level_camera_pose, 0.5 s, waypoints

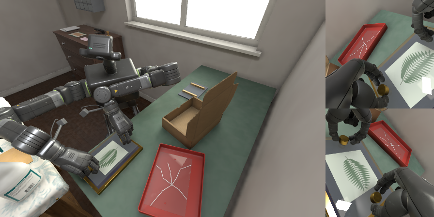R -299 571 266, 0 100 0, 99 0 -11, 28, tips 15 26 124, 24 68 126, 6 69 126, -10 40 65, -21 39 58. L -192 572 407, -1 100 0, -69 -1 72, 28, tips 14 -25 124, 24 -68 125, 7 -68 125, -10 -41 65, -22 -40 58. Base. Camera 605, -1 68 73, 100 1 0
R425643317500600500599500489028t500500500i500500500m500500500r500500500l500500500 L452643352499600500431499572028t500500500i500500500m500500500r500500500l500500500 B500500500

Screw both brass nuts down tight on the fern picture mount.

R425642317500600500596500529028t500499500r500500502l500500501 L452642352500600500408500539028r500501501l501500501
